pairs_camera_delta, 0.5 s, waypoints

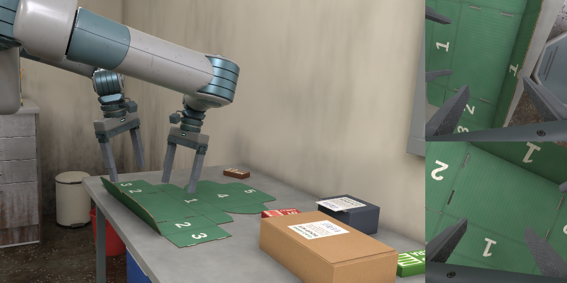R -104 128 1279, -22 97 7, -73 -21 65, 105. L -246 83 1222, 15 94 30, -55 33 -77, 99. Base. Camera 434, 4 -98 -19

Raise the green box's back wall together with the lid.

R: position x=+143 y=-17 z=-7 rotation rx=+9.2 ry=-31.1 rz=-7.3 grip=-4 | L: position x=+39 y=+21 z=-12 rotation rx=-4.0 ry=-34.7 rz=-16.9 grip=+19 | base forward=+0 left=+0 turn_left=+0.0
